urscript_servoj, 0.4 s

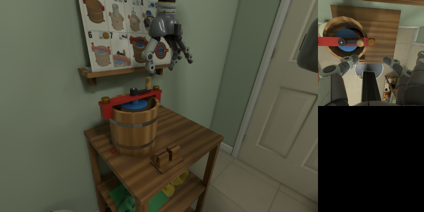R joints 3 34 29 115 150 -42 -33, 548 156 321, 13 -8 -99, 14 -98 10, 71, tips 0 -48 175, 30 124 157, 0 46 177, -30 125 156. Torso joints 895. Base. Camera 55 491 438, 75 -51 -42, -54 -84 5
servoj([0.0552, 0.5890, 0.5148, 2.0064, 2.6255, -0.7418, -0.5750])
rq_move(137)
set_thumb([0.000, -0.048, 0.175])
set_index([0.030, 0.124, 0.157])
set_middle([0.000, 0.046, 0.177])
set_ring([-0.030, 0.125, 0.156])
set_torso([0.895])
set_base([0.000, 0.000, 0.0000])

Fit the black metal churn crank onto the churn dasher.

servoj([0.3606, 0.4917, 0.6800, 2.1779, 2.7501, -0.7298, -0.7953])
rq_move(138)
set_thumb([0.000, -0.048, 0.174])
set_index([0.030, 0.125, 0.157])
